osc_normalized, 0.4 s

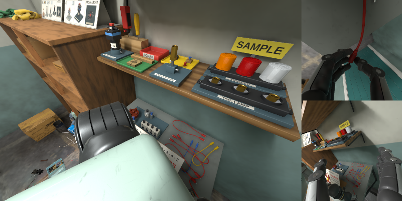R 407 -223 555, 51 86 -7, 80 -50 -34, 126, tips 0 -75 145, 23 74 147, 0 74 147, -23 74 147. L 295 -61 84, 22 -22 -95, 95 -17 26, 11, tips 0 14 145, 23 -7 146, 0 -15 146, -23 -8 146. Base. Head 61 43. Camera 92 70 792, 35 64 -68, 88 -48 0

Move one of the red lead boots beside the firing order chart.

[0.000, 0.000, 0.000, 0.000, 0.000, 0.000, -1.00, 0.000, 0.000, 0.000, 0.000, 0.000, 0.000, 0.000, 0.000, 0.000, 0.000, 0.000, 0.000, -0.205, 0.045, -0.247, 0.275, 0.215, -0.154, 1.00, 0.000, 0.012, 0.006, 0.000, 0.000, 0.000, 0.000, -0.013, 0.011, 0.000, -0.007, 0.007, 0.000, 0.000, 0.000, 0.000, 0.000]
